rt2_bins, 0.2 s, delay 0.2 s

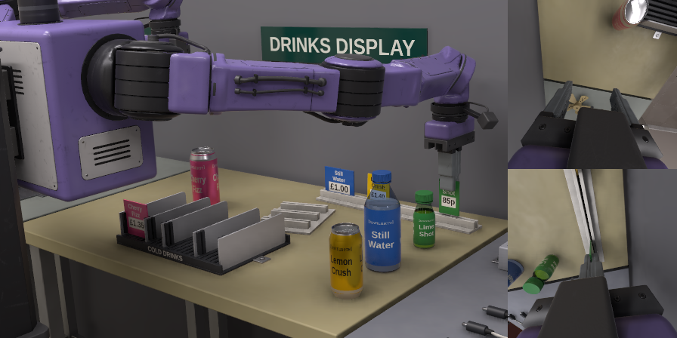R 648 -365 84, 0 0 -100, 100 -1 0, 2. L 491 246 243, 1 0 -100, -100 -7 -1, 73. Base. Camera -572 -1102 494, 67 70 -25, 71 -71 -6

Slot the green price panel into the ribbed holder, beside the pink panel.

0 100 150 135 128 129 130 255 128 128 128 128 128 128 57 128 128 128
